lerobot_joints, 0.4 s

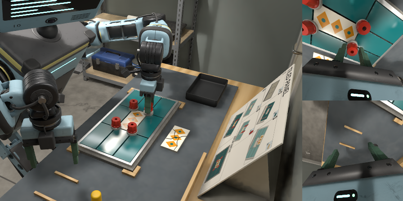R joints 155 66 -102 113 109 -101 102, 442 -344 122, 0 0 -100, 82 58 0, 90. L joints 135 21 -91 93 -78 94 -94, 510 58 66, 0 0 -100, -23 97 1, 39. Torso joints 326. Base. Camera 873 -727 666, -34 76 -55, 90 44 4
{"right_j1.pos": 155.2, "right_j2.pos": 66.3, "right_j3.pos": -102.2, "right_j4.pos": 112.9, "right_j5.pos": 108.9, "right_j6.pos": -101.1, "right_j7.pos": 101.7, "right_grip.pos": 82, "left_j1.pos": 135.4, "left_j2.pos": 20.6, "left_j3.pos": -90.7, "left_j4.pos": 93.0, "left_j5.pos": -77.6, "left_j6.pos": 93.5, "left_j7.pos": -94.0, "left_grip.pos": 35, "t1.pos": 325.9, "forward.pos": 0.0, "left.pos": 0.0, "turn_left.pos": 0.0}

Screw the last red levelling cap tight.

{"right_j1.pos": 155.2, "right_j2.pos": 66.3, "right_j3.pos": -102.2, "right_j4.pos": 112.9, "right_j5.pos": 108.9, "right_j6.pos": -101.1, "right_j7.pos": 101.7, "right_grip.pos": 82, "left_j1.pos": 137.6, "left_j2.pos": 20.6, "left_j3.pos": -93.4, "left_j4.pos": 93.1, "left_j5.pos": -75.7, "left_j6.pos": 91.1, "left_j7.pos": -38.6, "left_grip.pos": 35, "t1.pos": 326.2, "forward.pos": 0.1, "left.pos": 0.0, "turn_left.pos": 0.0}
